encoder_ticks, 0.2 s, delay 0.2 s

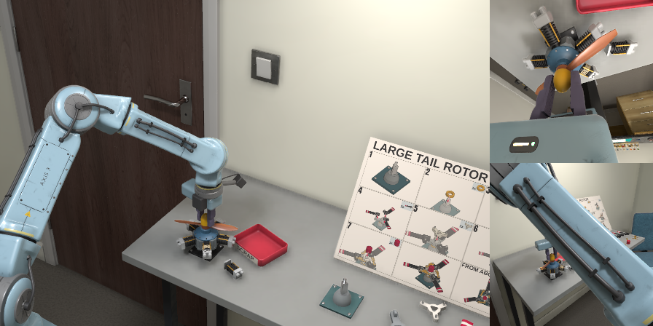R joints -18 51 -53 95 28 69 121, 587 -136 104, 0 0 -100, -19 -98 0, 24. Torso joints 511. Camera -461 -842 1092, 73 42 -54, 51 -86 2
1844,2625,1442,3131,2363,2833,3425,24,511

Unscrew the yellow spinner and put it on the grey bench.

1926,2569,1602,3109,2248,2759,3002,0,510
